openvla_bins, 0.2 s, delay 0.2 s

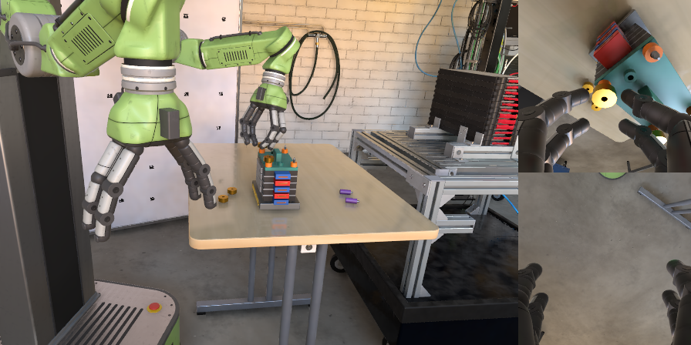R -134 46 494, -5 94 33, 74 -19 65, 126, tips 18 -74 147, 18 74 147, -18 74 147, -18 -74 147. L 0 -80 1011, -22 97 10, 80 24 -54, 33, tips 19 24 147, 18 -24 147, -18 -24 147, -18 24 147. Base. Camera 1099, 5 -94 -33

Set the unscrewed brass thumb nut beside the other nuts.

128 128 128 128 128 128 255 128 128 128 128 128 128 128 128 128 128 128 128 128 128 128 128 128 128 66 128 128 128 128 128 128 128 128 128 128 128 128 128 128 128
